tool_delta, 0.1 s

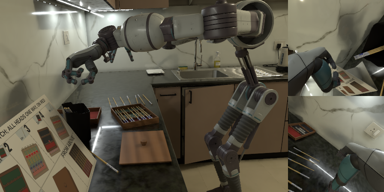R -163 218 1690, 0 100 0, -98 0 -18, 119, tips 21 -14 152, 30 130 154, 6 130 154. L -249 195 875, 6 70 -71, 96 16 24, 2, tips 24 -42 133, 27 -74 135, 9 -54 93. Base. Camera 1284, -1 28 96, 100 4 0

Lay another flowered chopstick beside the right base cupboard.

R500500500500500500500i500500500m500500500 L535495499489499500499i500500500m500500500 B500500500
